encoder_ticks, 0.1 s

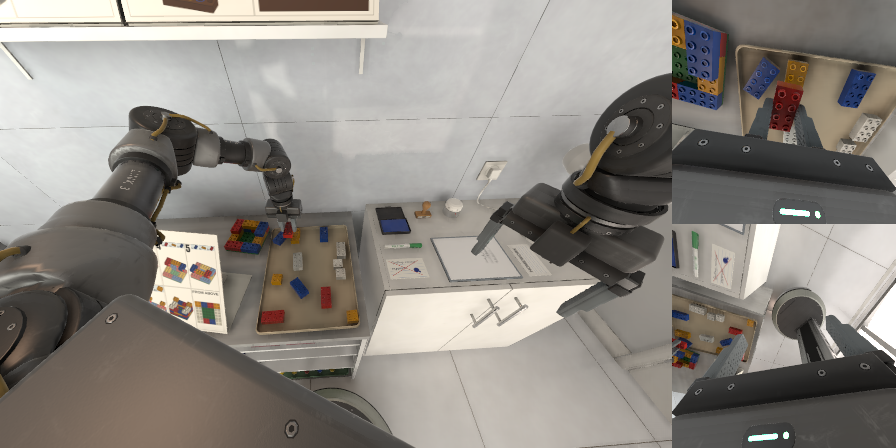R joints 135 24 -103 128 -68 36 -133, 381 -146 404, 0 0 -100, -51 -86 0, 110. L joints 94 42 -123 82 -60 7 -27, 558 402 85, 0 0 -100, 37 -93 0, 30. Torso joints 751. Base. Camera 124 31 686, 63 27 -73, 39 -92 0
3588,2322,882,3507,1272,2462,535,110,3120,2525,649,2984,1362,2124,1737,30,751,0,0,2048

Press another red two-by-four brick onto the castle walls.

3587,2322,881,3508,1273,2460,536,110,3137,2607,622,3025,1371,2117,1656,19,751,0,0,2048
